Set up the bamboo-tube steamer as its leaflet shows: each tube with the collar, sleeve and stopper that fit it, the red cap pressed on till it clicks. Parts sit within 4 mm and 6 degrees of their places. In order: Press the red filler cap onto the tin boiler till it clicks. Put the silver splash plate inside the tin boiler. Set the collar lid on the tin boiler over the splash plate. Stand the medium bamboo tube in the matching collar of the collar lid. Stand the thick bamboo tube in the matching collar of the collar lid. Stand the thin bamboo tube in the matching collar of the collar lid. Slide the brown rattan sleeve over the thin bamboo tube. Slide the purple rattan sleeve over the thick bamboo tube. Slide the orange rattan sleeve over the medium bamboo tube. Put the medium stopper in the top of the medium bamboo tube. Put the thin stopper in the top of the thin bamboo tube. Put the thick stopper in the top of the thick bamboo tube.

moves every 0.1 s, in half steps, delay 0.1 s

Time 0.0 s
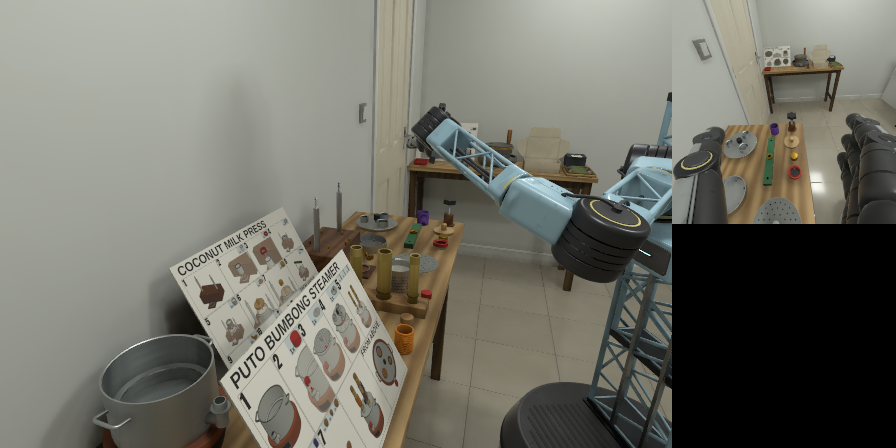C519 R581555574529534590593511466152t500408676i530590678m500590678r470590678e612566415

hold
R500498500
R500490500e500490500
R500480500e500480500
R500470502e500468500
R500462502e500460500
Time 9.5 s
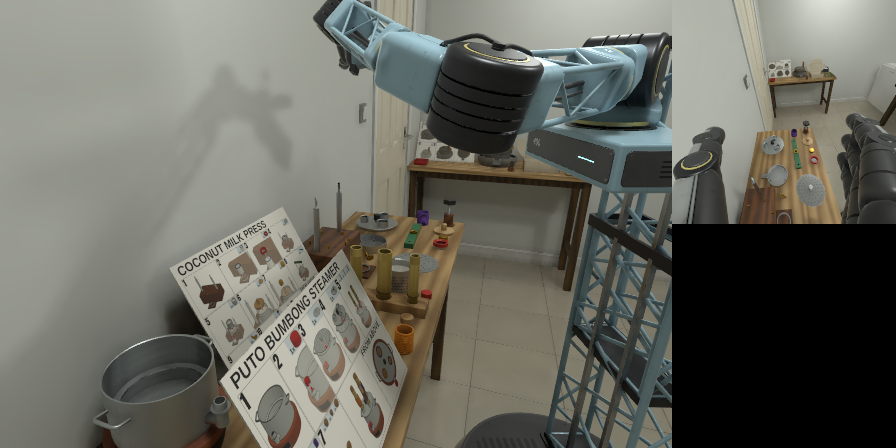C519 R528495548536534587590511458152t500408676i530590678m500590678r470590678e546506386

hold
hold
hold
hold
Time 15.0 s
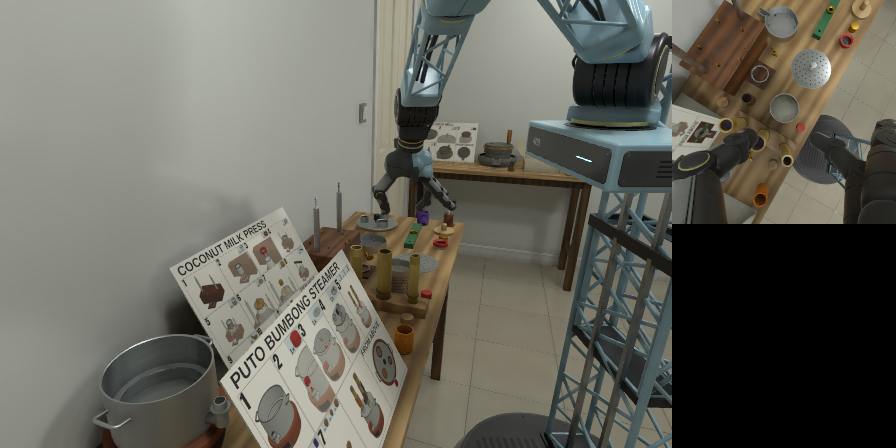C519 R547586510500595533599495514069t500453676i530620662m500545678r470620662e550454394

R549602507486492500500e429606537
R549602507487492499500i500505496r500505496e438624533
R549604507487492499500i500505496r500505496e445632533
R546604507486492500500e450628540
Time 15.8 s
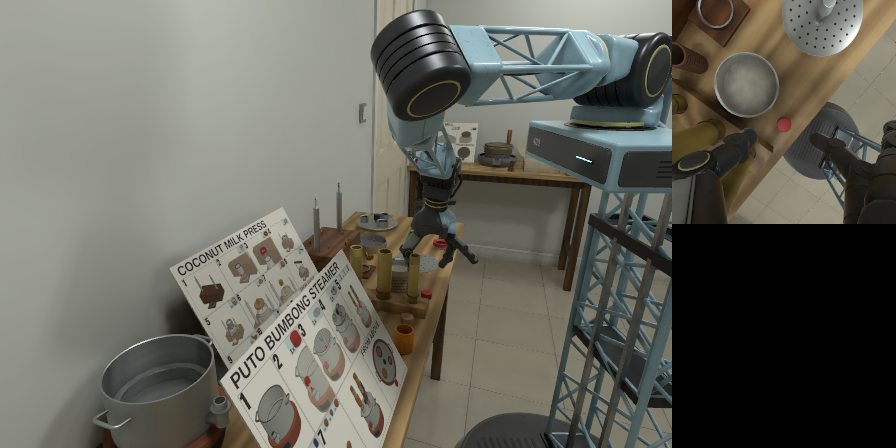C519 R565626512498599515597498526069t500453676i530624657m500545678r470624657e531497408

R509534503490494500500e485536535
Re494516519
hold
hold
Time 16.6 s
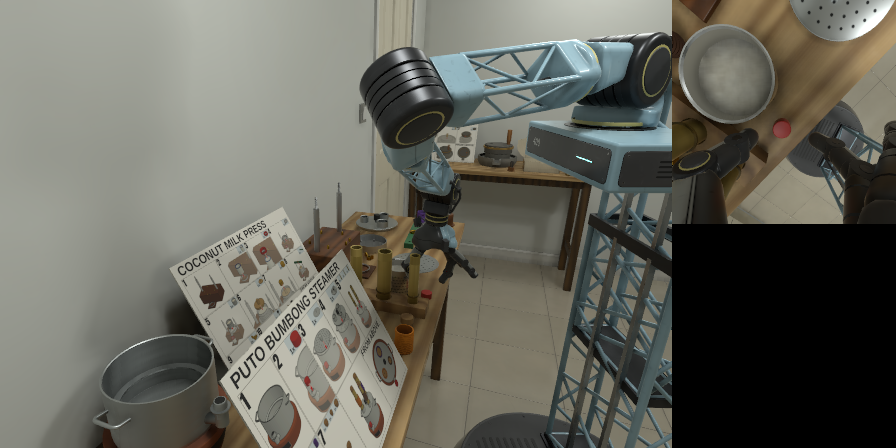C519 R565638512498600508596500529063t500456676i530625657m500542678r470625657e528510415

R499538498500502500500t500512500m500489500e504532502
R500526500t500512500m500488500
R500514500t500512500m500488500
Rt500512500m500489500
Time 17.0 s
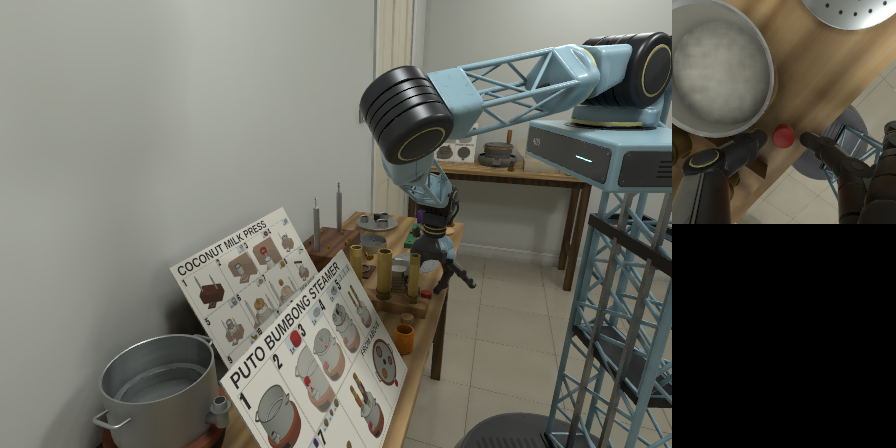C519 R565644512498600508596500528036t500469676i530625657m500528678r470625657e528515416

R500500500t500503499i500499501m500495498r500499501
Rt500501500i500501500m500499500r500501500
Rt500504499i500498502m500492498r500498502
R500496500t500509497i500494505m500486496r500494505
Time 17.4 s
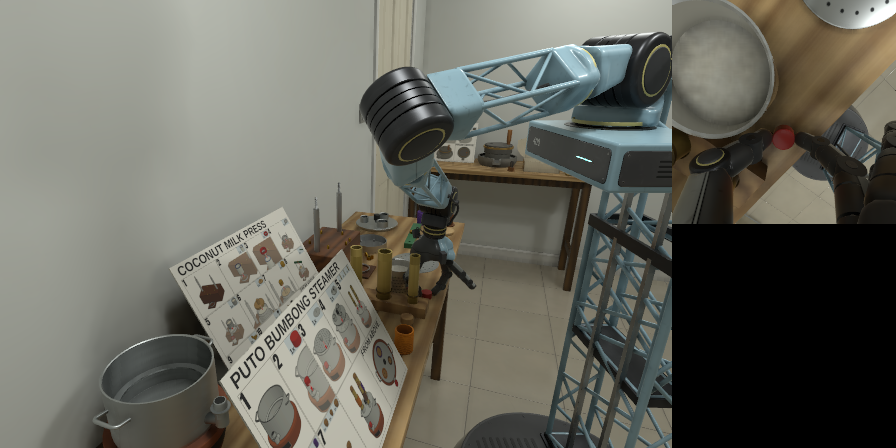C519 R565644512498600509596500528028t500473676i530625657m500524678r470625657e528515415

R500476500500498500500t500512496i500491508m500482493r500491508
R500452500500496500500i500491507m500483494r500491507
R500424500500494500500i500493505m500483494r500493505e501446487
R500406500500492500500t500511497i500494504r500494504e503432483
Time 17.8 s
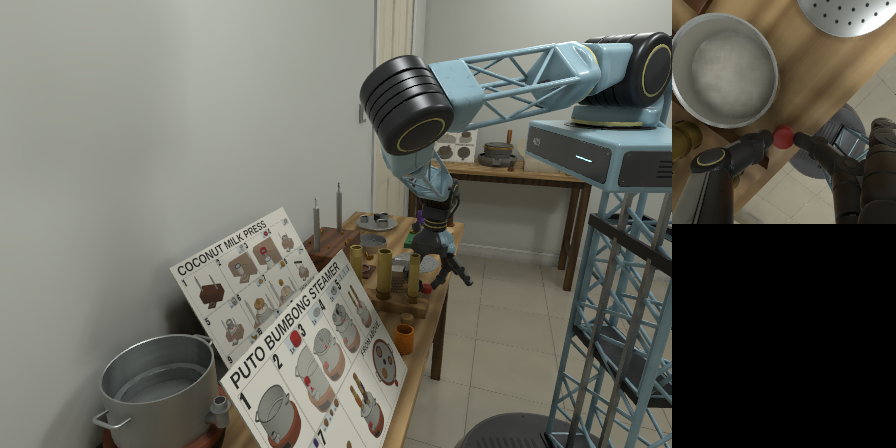C519 R565638512497600509595500530024t500474675i530614666m500522677r470614666e528511415

R491394494500490500500i500494504r500494504e505414479
R479394488499488498500i500493504r500493504e515404473
R461402476499486498500e528398459
R443410467500486500500i500495503r500495503e539394454
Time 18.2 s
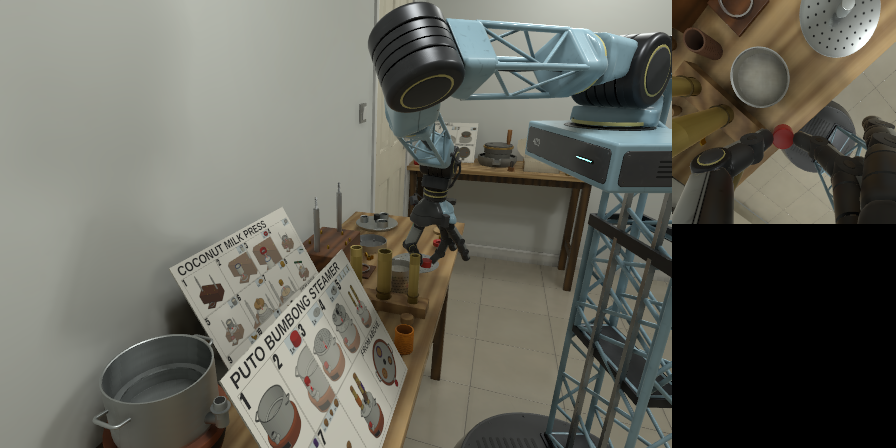C519 R562616510497600508593500537025t500474676i530606671m500522677r470606671e530494410

R430422459500488500500i500495503r500495503e547394448
R422430454500490500500e553402451
R417438451500492500500e556416451
R414444450500492500500e556428454
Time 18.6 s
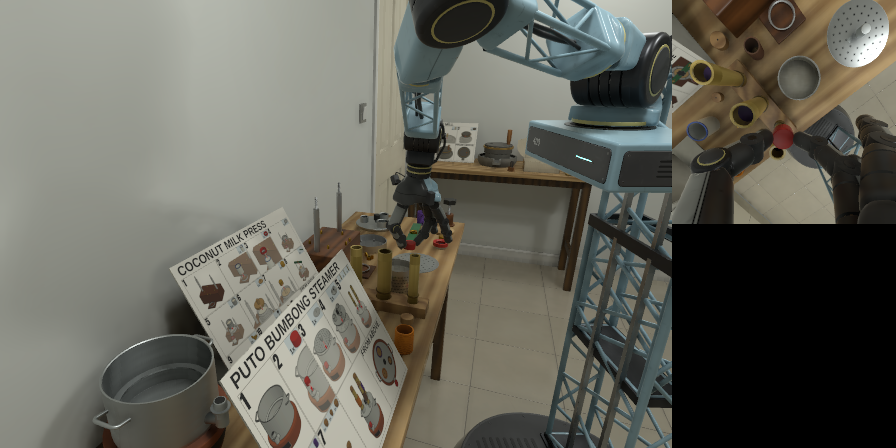C519 R547600502496600508589500545025t500474676i530601674m500522678r470601674e539473400

R411448450500490500500e552438459
R411452450500490500500e548450464
R410450448500490500500e546458468
R412450447500490500500e542466473
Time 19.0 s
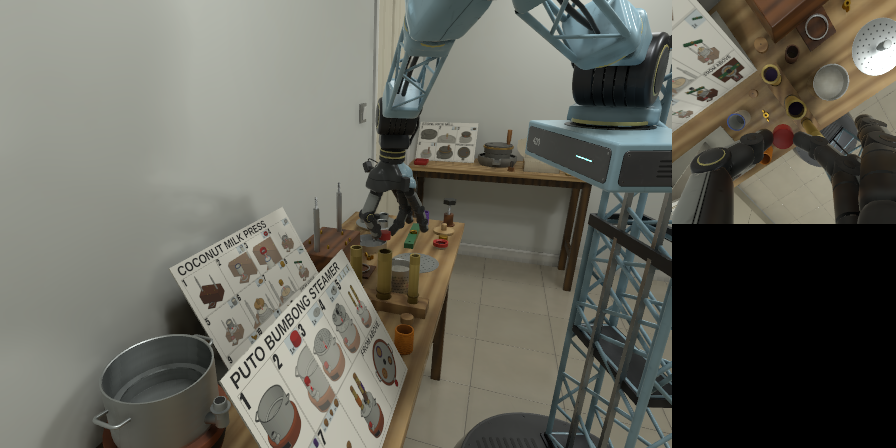C519 R529589491496600508586500551025t500474676i530600675m500522678r470600675e550459391

R414450446498490501500e538472474
R414452443498490501500e534478476
R417452441500490500500e534482476
R421450435500490500500e534484476
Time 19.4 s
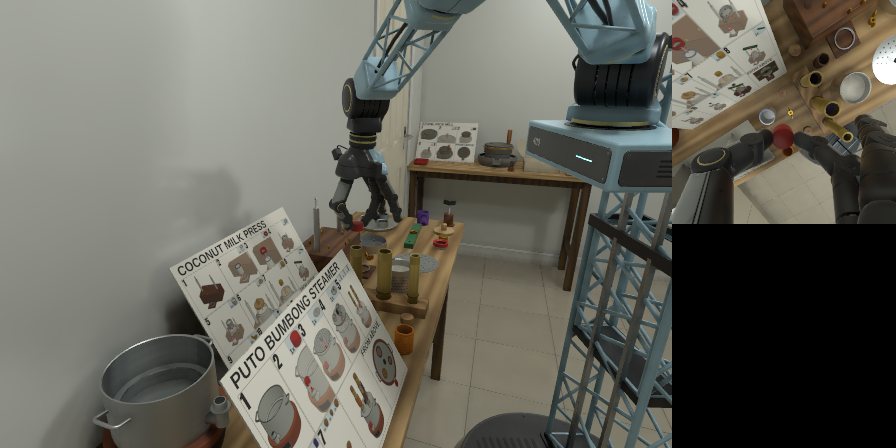C519 R511579479496600507582500557025t500474676i530600675m500522678r470600675e558453385

R424448433498488501500e531484478
R428448431498488501500e530486479
R430450427498490501500e529488482
R433450425498490501500e529490482
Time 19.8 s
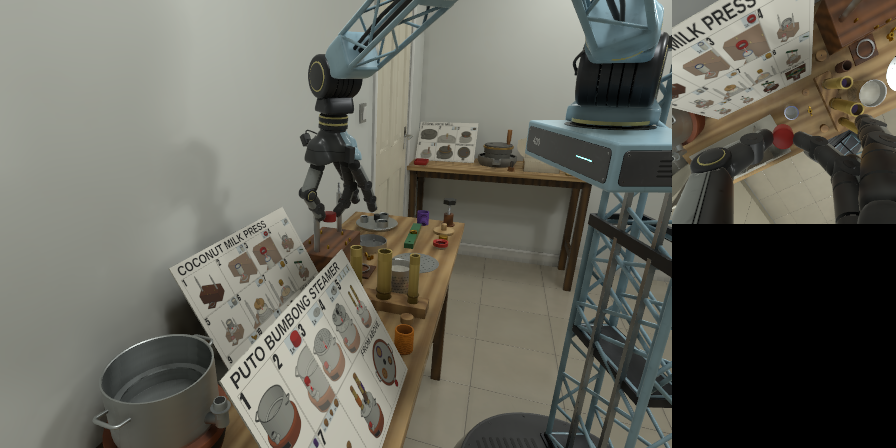C519 R495568465495600507578499563025t500474676i530600675m500522678r470600675e565451380

R438448421498488501500e527490483
R441448419500488500500e525494483
R445448414500490500500e526492485
R448450412498490501500e524492486
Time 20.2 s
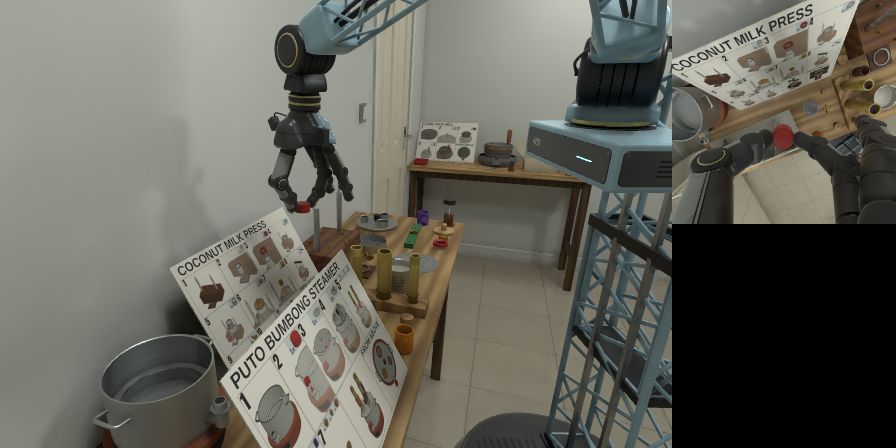C519 R481556446495600507572499569025t500474676i530600675m500522678r470600675e572449375

R453450411498490501500e522492487
R457450410498490501500e521494488
R461450408498490501500e522494490
R464450406498488501500e520494491
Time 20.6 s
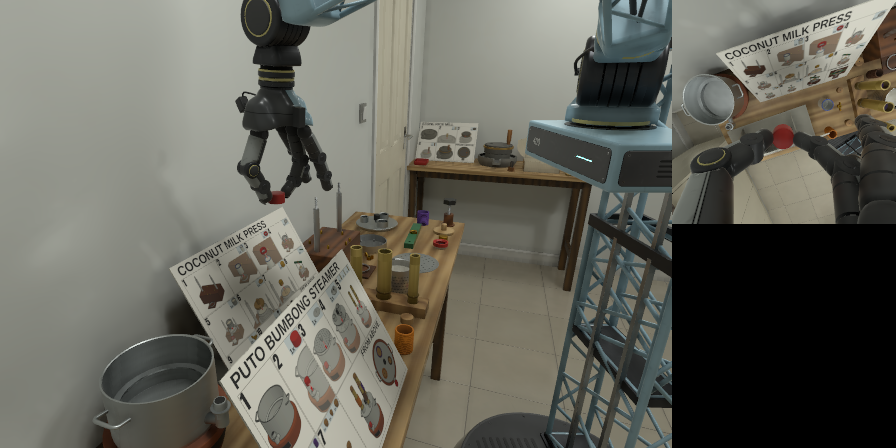C519 R473546429494600506568500574025t500474676i530600675m500522678r470600675e576448373

R465450405498488501500e516496491
R467452404500490500500
R466454402500490500500
R468458401498488501500e503500498
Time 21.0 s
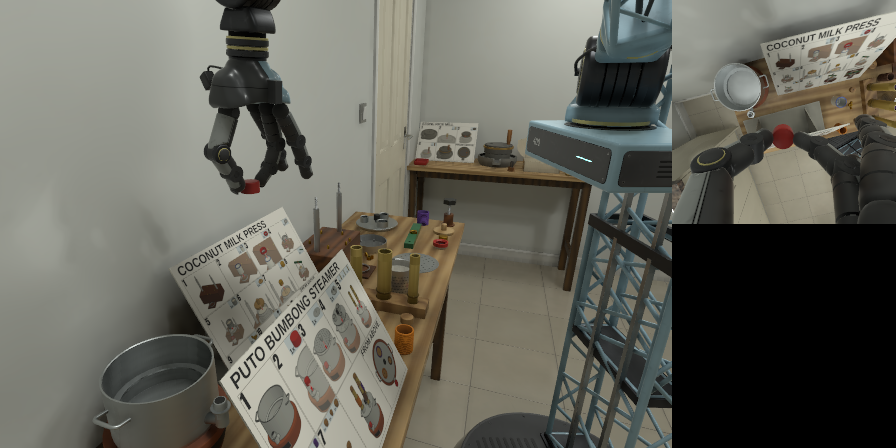C519 R466536409493600506562499579025t500474676i530600675m500522678r470600675e579448371

R466470402497486499500e496510498
R466488399497486499500e491520497
R465524405498484501500e482532495
R472558417498482501500e482544491
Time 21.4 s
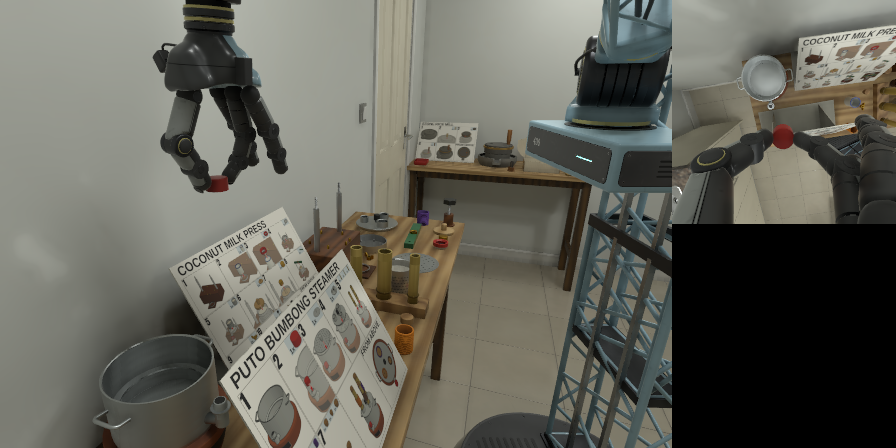C519 R459531388493600505554499584025t500474676i530600675m500522678r470600675e578450370

R481586440498484501500e485548489
R487602463498486501500e485550489
R493612483498488501500e485554489
R497614495498488501500e486552490
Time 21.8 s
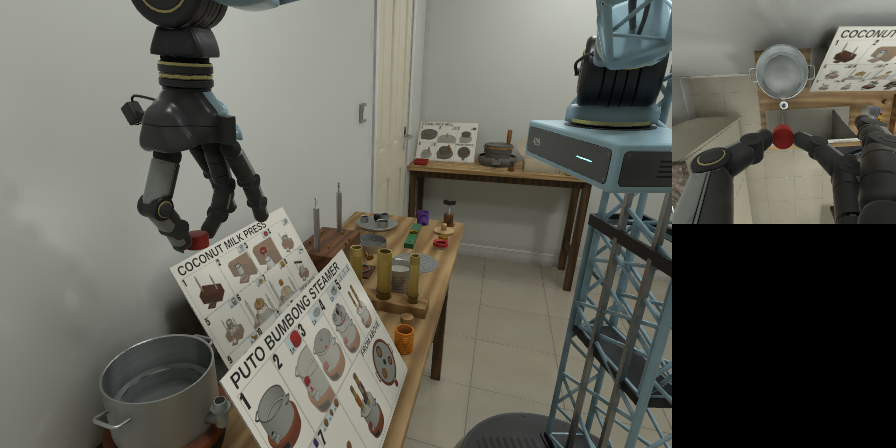C519 R455549376493600505544499590025t500474676i530600675m500522678r470600675e574460368

R500616500498490501500e489552491
R499614503498490501500e488552494
R502616503498490501500e488556494
R501614504498490501500e489556495
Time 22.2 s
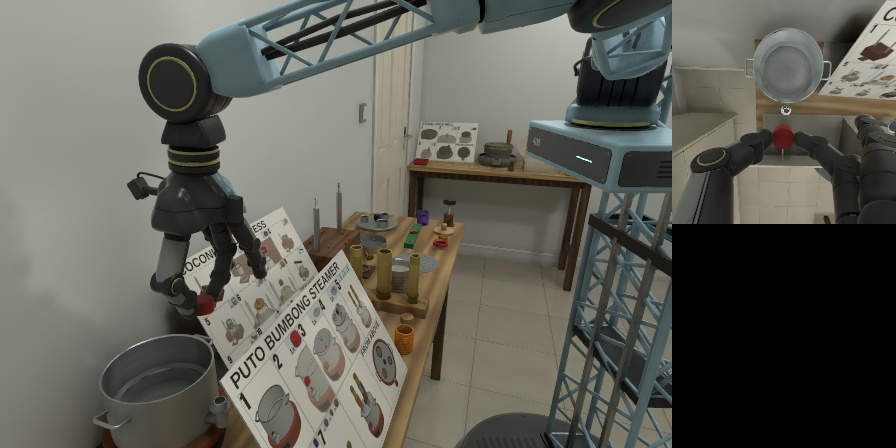C519 R455573376493600503537500593025t500474676i530600675m500522678r470600675e571472367

R499606503499490503500e486554497
R501596502501492502500e486550500
R501576502500494500500e487544502
R501554502
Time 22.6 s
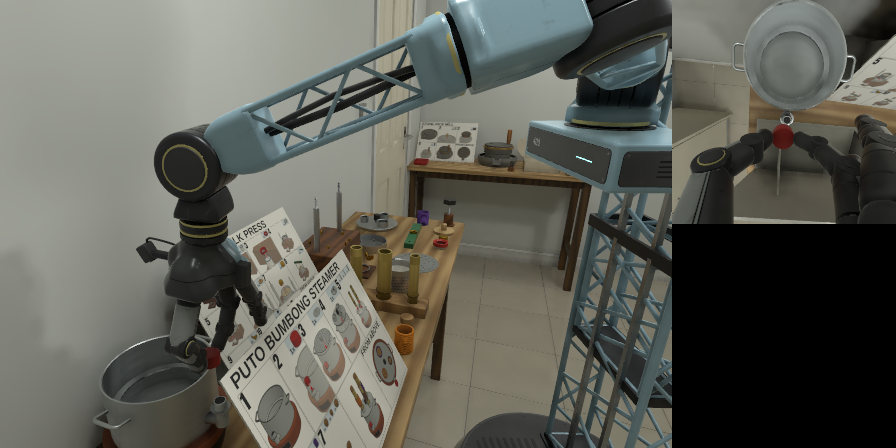C519 R455597376492600503530499595025t500474676i530600675m500522678r470600675e568485367

R500524500
hold
R500498500
hold
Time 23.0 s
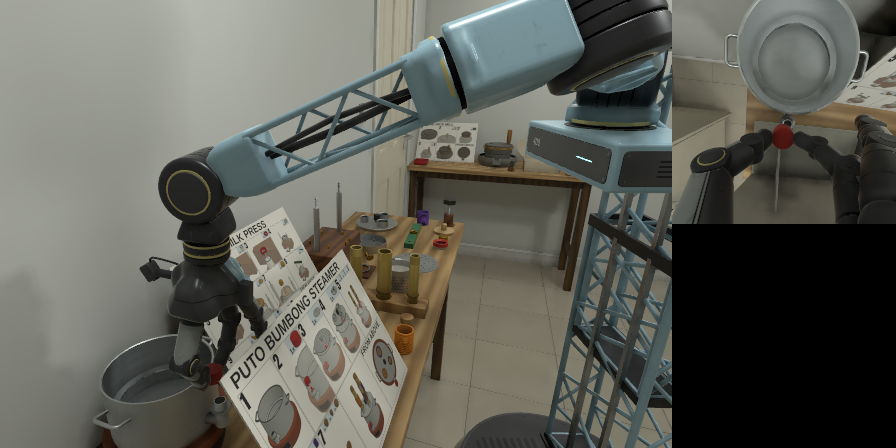C519 R455600376492600503530500595025t500474676i530600675m500522678r470600675e567487367

hold
hold
R503512508t500512496m500484495
R507524514
R506532513
